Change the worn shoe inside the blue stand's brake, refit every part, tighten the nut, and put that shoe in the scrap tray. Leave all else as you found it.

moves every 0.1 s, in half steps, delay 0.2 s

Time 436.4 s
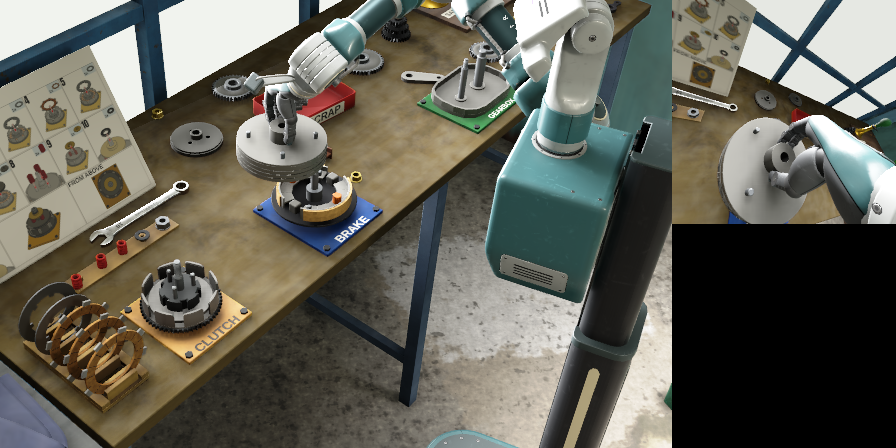C542 R492743583499600500457500590037t516521624i524573625m506572625r490543556l478542551e561680618

R535548519e519524526
R508536502e497518507
R497516493e494510501
R499498494500500500500e500502500
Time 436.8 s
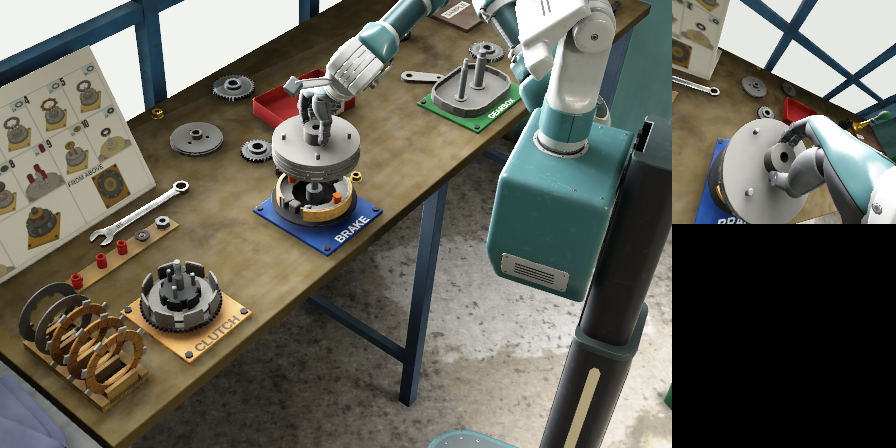C542 R501753590500600500457500590037t516521624i524573625m506572625r490543556l478542551e567684625

Re502500500
R504490499
R502494498
R502508500
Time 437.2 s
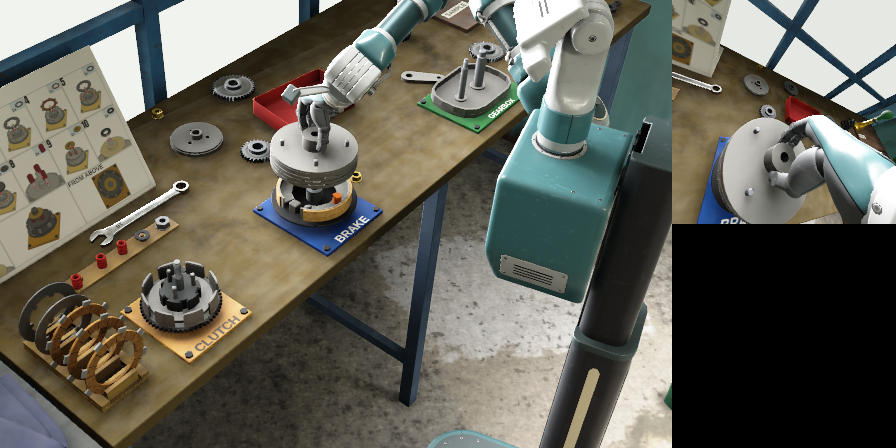C542 R501753589500600500457500590037t516521624i524573625m506572625r490543556l478542551e567684625

R502522500
R504528501
R504524499
R502518498
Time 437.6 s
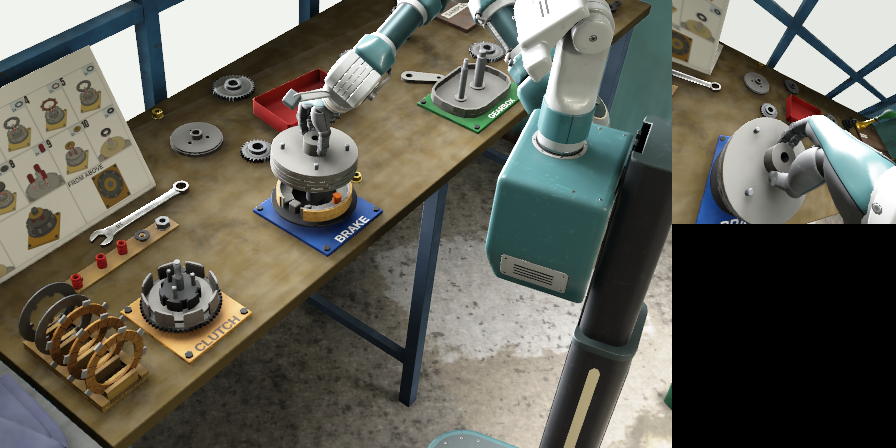C542 R501758590500600500457500590037t516521624i524573625m506572625r490543556l478542551e566687626

R501518496
R501522496
R501526496e490510498
R502532498e490516500
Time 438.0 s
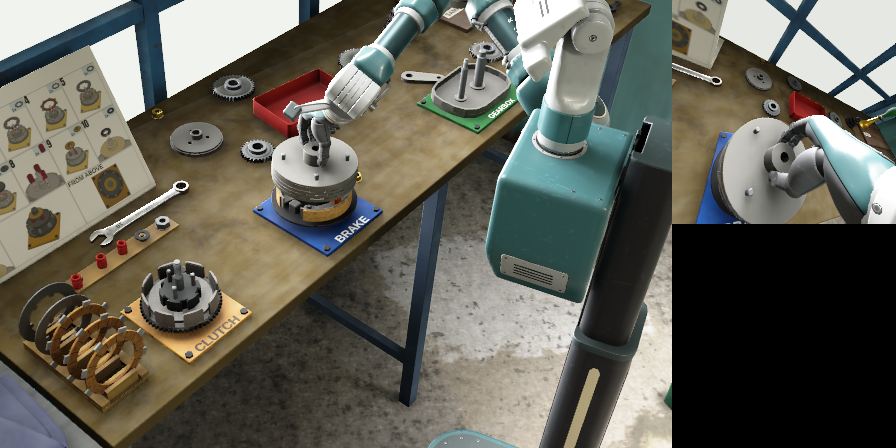C542 R501764590500600500457500590037t516521624i524573625m506572625r490543556l478542551e564690626

R502534498e490516500
R503530496
R501522496
R503514496
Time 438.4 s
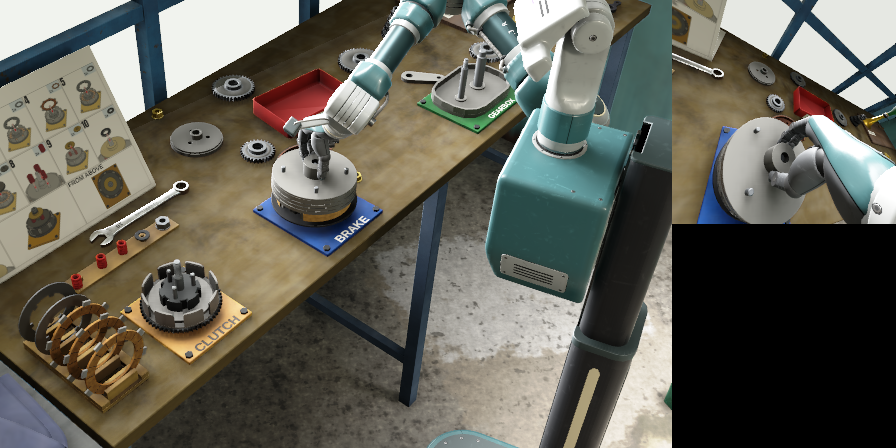C542 R501772590500600500457500590037t517521624i524573625m506572625r490543556l478542551e562693626

R503510496
hold
hold
hold
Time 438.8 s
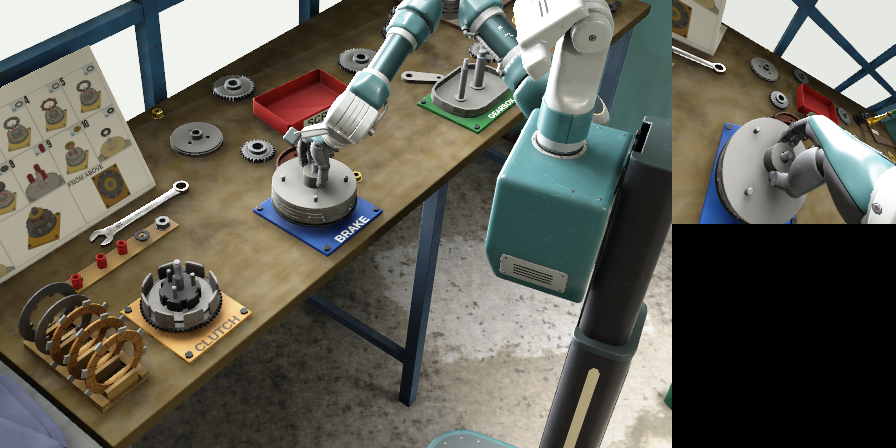C542 R501776590500600500457500590037t517521624i524573625m506572625r490543556l478542551e560695626

R502500498t501532490i498482496m500485495
R502498498t500511498i499494499m500495499
Rt500499500i500501500m500501500
Rt500499500i500501500m500501500
Rt500499500i500502500m500502500
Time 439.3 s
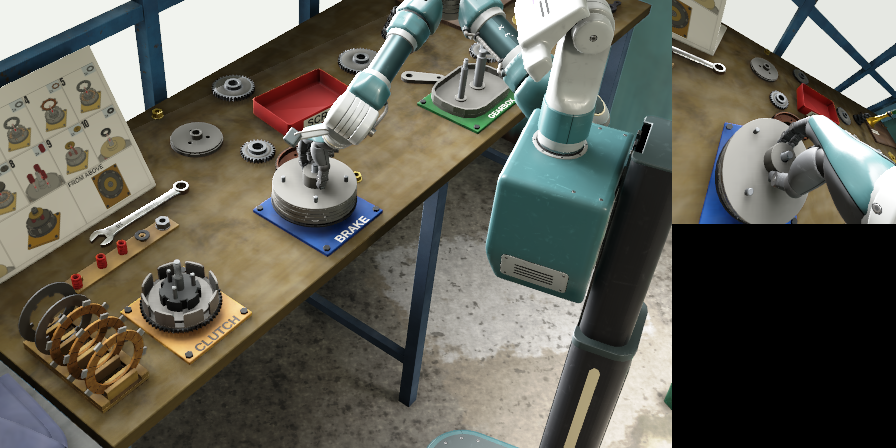C542 R501776590500600500457500590039t517520625i524574626m506573625r490543556l478542551e561695626

Rt500499500i500502500m500502500
Rt500494500i500506500m500505500r500499501l500499501
Rt499489500i500510500m500510500r500499502
Rt499491500r500498506l501498505
